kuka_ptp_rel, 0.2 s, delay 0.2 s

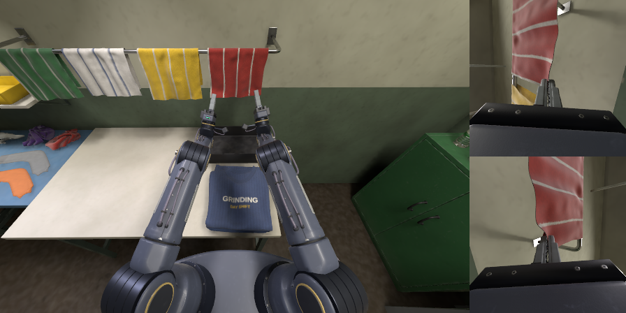R joints -18 82 -43 50 11 -82 -83, 790 -103 1190, 65 21 73, -74 0 67, 2. L joints -16 83 -38 50 7 -84 -85, 785 98 1174, 65 -22 73, 75 0 -66, 2. Torso joints 569. Base. Head 0 49. Camera 53 0 1580, 66 0 -75, 0 -100 0

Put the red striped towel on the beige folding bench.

R: PTP_REL {A1 -3.13, A2 -3.61, A3 -0.23, A4 8.65, A5 -0.75, A6 -1.39, A7 1.18}
R: GRIP(3.5)
L: PTP_REL {A1 -4.75, A2 -2.73, A3 -3.32, A4 9.19, A5 2.60, A6 -0.46, A7 2.83}
L: GRIP(3.5)
